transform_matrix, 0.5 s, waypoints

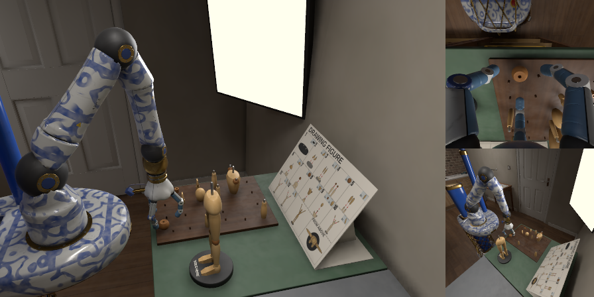R 318 165 63, 0 0 -100, 49 87 0, 79, tips 0 -47 146, 41 24 146, -42 24 146. Base. Camera 334 -773 828, 18 85 -49, 98 -21 -2
matrix: -0.869 0.494 -0.001 0.318 0.494 0.869 0.001 0.165 0.002 0.001 -1.000 0.063; gripper: 0.079; thumb: 0.000 -0.047 0.146; index: 0.041 0.024 0.146; middle: -0.042 0.024 0.146
base: 0.000 0.000 0.000

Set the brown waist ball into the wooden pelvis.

matrix: -0.869 0.494 0.000 0.319 0.494 0.869 0.001 0.165 0.001 0.001 -1.000 0.055; gripper: 0.070; thumb: 0.000 -0.042 0.146; index: 0.037 0.022 0.146; middle: -0.038 0.021 0.146
